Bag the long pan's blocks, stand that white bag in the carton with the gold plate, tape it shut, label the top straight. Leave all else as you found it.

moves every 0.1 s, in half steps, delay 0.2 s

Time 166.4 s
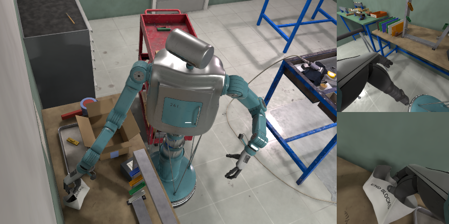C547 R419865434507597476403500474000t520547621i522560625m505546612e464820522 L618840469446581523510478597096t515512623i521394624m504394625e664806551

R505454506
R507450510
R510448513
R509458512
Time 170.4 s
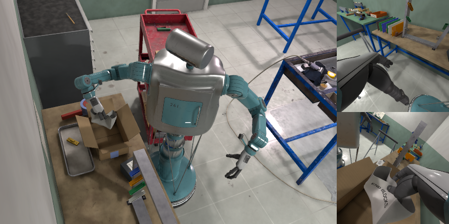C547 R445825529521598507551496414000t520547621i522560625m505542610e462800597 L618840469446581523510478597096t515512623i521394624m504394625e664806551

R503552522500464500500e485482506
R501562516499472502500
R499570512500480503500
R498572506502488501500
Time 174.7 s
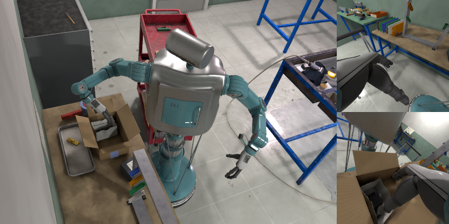C547 R440837541513599512581497442093t515493624i521601625m504601625e458794599 L618840469446581523510478597096t515512623i521394624m504394625e664806551

R410470453492492507500e425468450
R405484453491490508500e428458450
R404506454490490510500e439466445
R407528457487490510500e449480441
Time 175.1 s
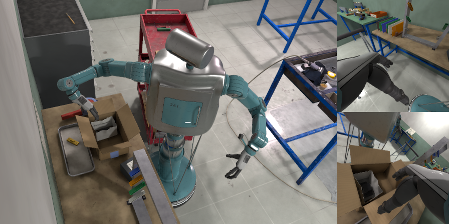C547 R423827532507599508584498446093t515493624i521601625m504601625e443788590 L618840469446581524510478597096t515512623i521394624m504394625e664806551

R415550463484490511500
R428570470486490509500
R449588481488490509500
R473604492492492507500
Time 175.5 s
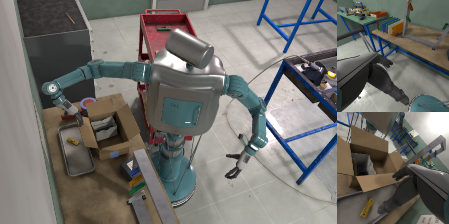C547 R403832523501600499588498452093t515493624i521601625m504601625e431783578 L618841468446581523510478597096t515512623i521394624m504394625e664806551

R496610505495494506500
R513610513
R520594513500498503500
R517568511i502498501
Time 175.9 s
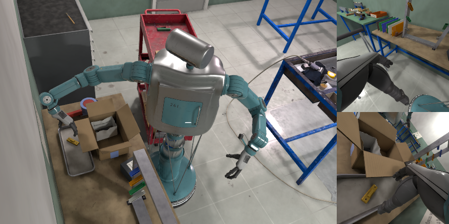C547 R396852520498600492591499458094t515493624i520602625m504601625e429788568 L618840468446581524510478597096t515512623i521394624m504394625e664806551

R510540507500498503500
R505520504i502498501
R503506500502498501500
hold
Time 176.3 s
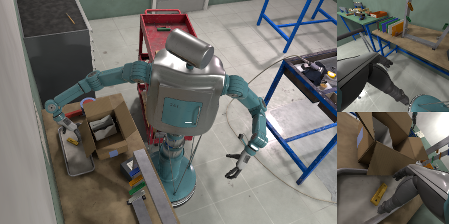C547 R398867522497600492591499458093t515493624i521600626m504601625e432794566 L618840468446581524510478597096t515512623i521394624m504394625e664806551

R500498500i499501499
hold
hold
hold
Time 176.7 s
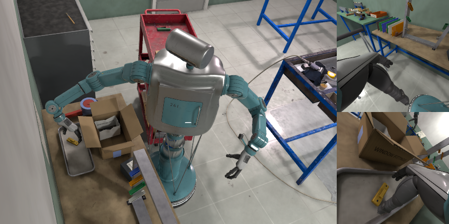C547 R399867522496600492591500459092t515493624i522600626m504601625e432794566 L618840468446581524510478597096t515512623i521394624m504394625e664806551

hold
R498512499502502497500t500502501i500498501
R497526500505506496500t500509501i500494501m500497500
R496534499505506496500t500503501i500497501m500499500
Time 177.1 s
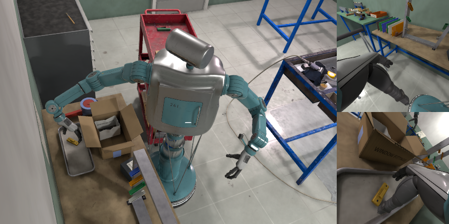C547 R399868522497600492591500459093t515493624i521601625m504601625e432794566 L618840469446581523510478597096t515512623i521394624m504394625e664806551

R498538499505504496500t500511501i500493501m500496500
R498532499t500496499i500502499m500499500
R500526500
R500514500500502500500m500501500
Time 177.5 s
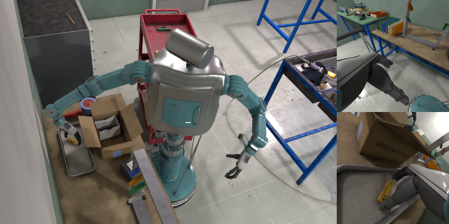C547 R398875522499600496590499456080t515502626i521594627m504598625e432796558 L618840469446581523510478597096t515512623i521394624m504394625e664806551

R500504500
R500500500500500500500
R500500500
hold
Rt500502500i500496500m500497500
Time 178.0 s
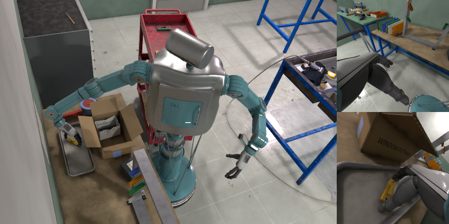C547 R398878522500600496590499455089t515495625i521599625m504598625e432798555 L618840469446581523510478597096t515512623i521394624m504394625e664806551

R500502500t500504500i500494500m500495500
Rt500504500i500494500m500495500
R502502501t500504500i500494500m500495500
Rt500504500i500494500m500495500
Rt500504500i500494500m500495500
